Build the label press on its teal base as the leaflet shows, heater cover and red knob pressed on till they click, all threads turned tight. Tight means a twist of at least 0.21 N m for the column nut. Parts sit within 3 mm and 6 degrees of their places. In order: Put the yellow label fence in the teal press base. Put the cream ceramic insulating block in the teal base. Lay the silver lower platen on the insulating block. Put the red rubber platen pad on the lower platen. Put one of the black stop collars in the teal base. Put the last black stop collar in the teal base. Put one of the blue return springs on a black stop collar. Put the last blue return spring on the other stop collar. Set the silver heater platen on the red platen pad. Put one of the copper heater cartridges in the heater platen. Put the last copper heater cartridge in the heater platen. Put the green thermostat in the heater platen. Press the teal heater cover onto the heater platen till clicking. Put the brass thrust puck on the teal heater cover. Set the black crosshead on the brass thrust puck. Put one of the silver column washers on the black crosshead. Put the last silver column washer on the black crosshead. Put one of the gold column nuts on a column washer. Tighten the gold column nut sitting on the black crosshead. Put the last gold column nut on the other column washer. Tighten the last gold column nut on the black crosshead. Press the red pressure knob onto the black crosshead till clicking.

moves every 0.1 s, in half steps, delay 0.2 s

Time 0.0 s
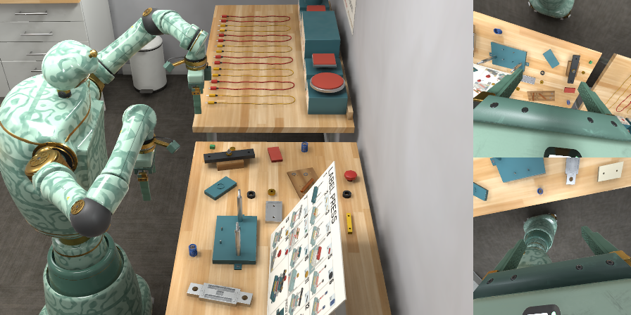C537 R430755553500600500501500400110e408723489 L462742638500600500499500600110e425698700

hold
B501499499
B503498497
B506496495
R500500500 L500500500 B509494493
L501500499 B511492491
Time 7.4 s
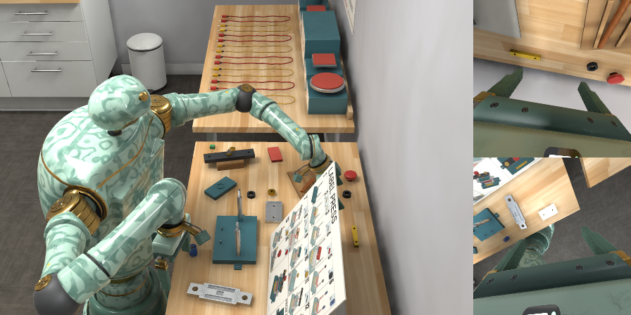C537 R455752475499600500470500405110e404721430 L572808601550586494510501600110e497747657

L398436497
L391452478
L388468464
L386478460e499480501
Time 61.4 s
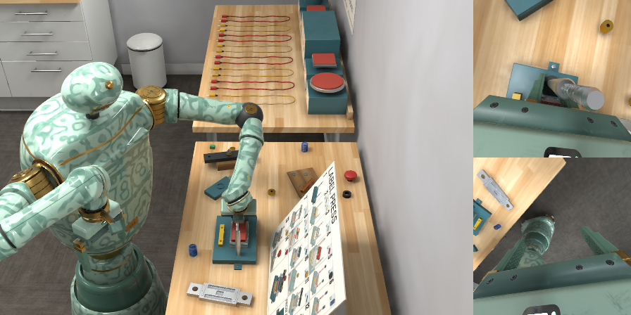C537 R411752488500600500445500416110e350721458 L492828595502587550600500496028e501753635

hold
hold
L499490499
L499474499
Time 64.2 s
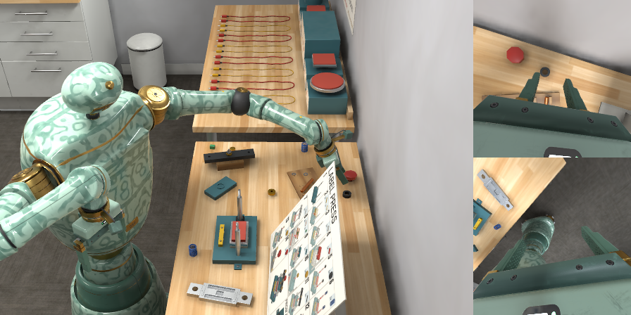C537 R411752488500600500445500416110e350721458 L582814626548588500502499400047e494757665

L507528507
L502514504
hold
hold
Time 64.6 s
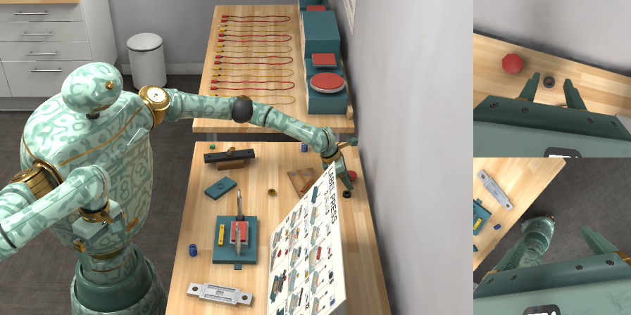C537 R411752488500600500445500416110e350721458 L586823629549587500501500400047e495761659

hold
L499514501
L499530501
L500540500
L500542500501500499500
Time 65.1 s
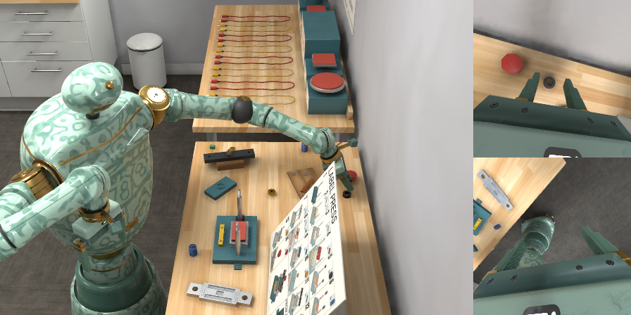C537 R411752488500600500445500416110e350721458 L586825629549587500501500400047e495762659

L499532499
L499520501
hold
hold
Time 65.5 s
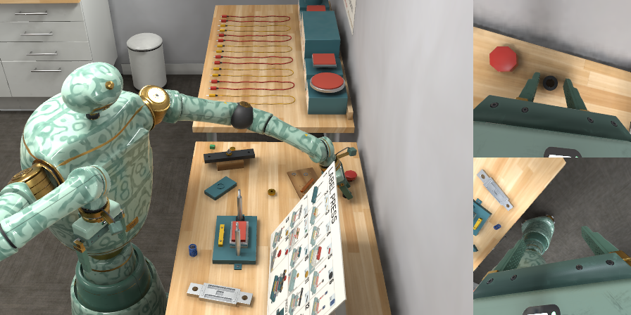C537 R411752488499600500445500416110e350721458 L586833629549587501501500400047e495766656

hold
L500500500500500500460
L500500500500500500460
L500498500500500500467
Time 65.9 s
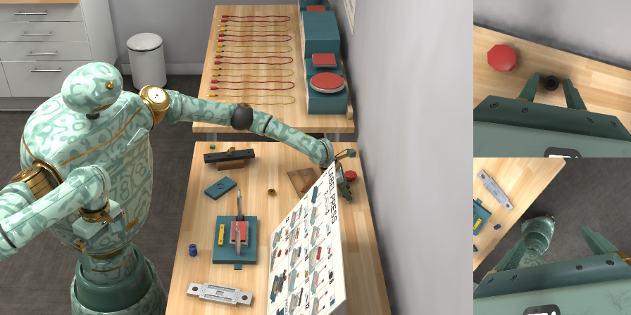C537 R411752488500600500445500416110e350721458 L586835629549587501501500400047e495766655

L499498501
hold
hold
hold
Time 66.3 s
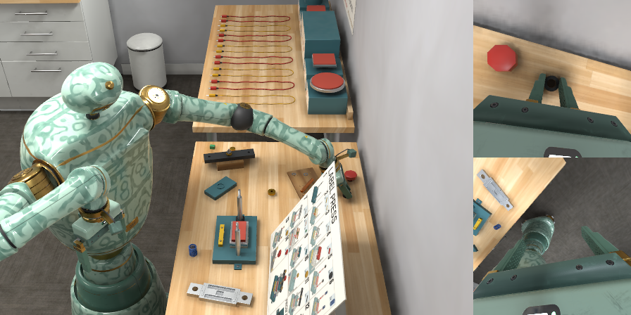C537 R411752488500600500445500416110e350721458 L586835629549587501501500400027e495766655

L499482499
L494464497
L475450489
L451444477
L426442463
